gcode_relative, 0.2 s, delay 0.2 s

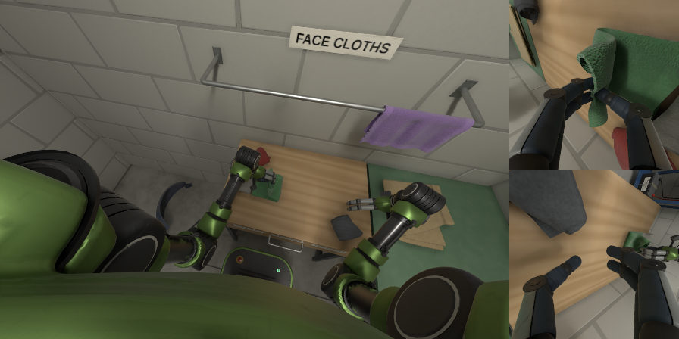R 422 -320 927, 2 64 -77, -29 74 61, 36, tips 0 -27 145, 12 26 146, -12 26 146. L 484 32 875, 16 -66 -73, 1 74 -67, 0, tips 0 9 143, 12 -5 147, -12 -6 145. Base. Head 14 60. Camera 98 15 1637, 48 12 -87, 24 -97 0

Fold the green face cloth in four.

T1 G91 G1 X0.0 Y0.0 Z0.0 A0.0 B0.0 C0.0 S36.5
T2 G91 G1 X0.2 Y1.3 Z-0.5 A0.0 B0.0 C0.2 S0.0
